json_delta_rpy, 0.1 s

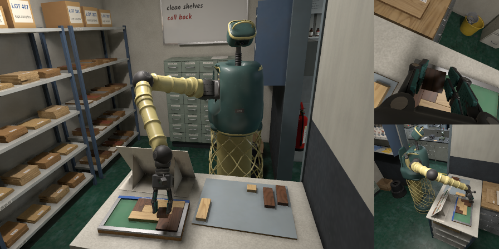R 923 -399 138, 46 0 -89, -2 -100 0, 48. Base. Camera 1777 -174 860, -93 -10 -36, -9 99 -5

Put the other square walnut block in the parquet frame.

{"arm": {"position": {"x": 1.2, "y": -17.9, "z": -12.3}, "rotation": {"roll": -0.3, "pitch": 0.0, "yaw": -0.7}, "grip": 0.34}}
